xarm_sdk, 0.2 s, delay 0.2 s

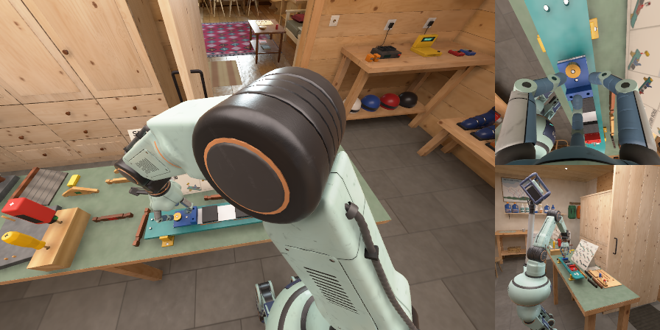R 321 396 127, 1 0 -100, 73 -69 1, 40, tips 0 -28 146, 24 14 147, -24 14 146. Base. Head -9 52. Camera 46 199 678, 61 -9 -78, -15 -99 0
arm.set_servo_cartesian([320.6, 396.2, 127.2, 179.7, -0.4, 46.5])
arm.set_gripper_position(240)
arm.move_thumb(0.0, -27.9, 146.0)
arm.move_index(24.4, 14.0, 146.6)
arm.move_middle(-24.3, 14.2, 146.2)
base.move(0.0, 0.0, 0.0)
head.move(-8.6, 51.6)

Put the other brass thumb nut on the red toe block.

arm.set_servo_cartesian([352.6, 331.5, 133.6, 179.5, 0.1, 72.4])
arm.set_gripper_position(241)
arm.move_thumb(0.0, -28.0, 146.0)
arm.move_index(24.7, 14.1, 146.5)
arm.move_middle(-24.6, 14.3, 146.2)
base.move(-0.1, 0.1, 0.0)
